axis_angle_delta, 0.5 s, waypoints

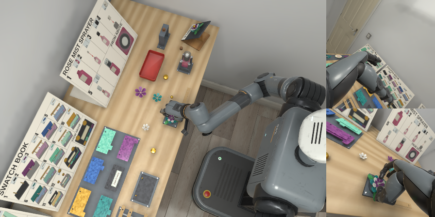R 487 -89 32, 0 2 -100, 98 -19 0, 11, tips 17 26 108, 25 63 109, 6 45 64, -14 42 56. L 397 397 406, 85 -48 -20, -50 -87 -2, 96, tips 17 13 122, 29 -106 123, 6 -107 125, -18 -107 121. Camera 383 289 1346, 11 -29 -95, -92 -39 1

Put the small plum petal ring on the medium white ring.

right position: 0.0 0.0 0.0; gripper: 2.2; thumb: 0.0 -0.7 0.0; index: 0.1 0.9 0.0; middle: 0.0 0.0 0.3; ring: 0.0 -0.1 0.3
left position: 0.0 0.0 0.0; rotation: -0.02 0.00 1.00 0.1
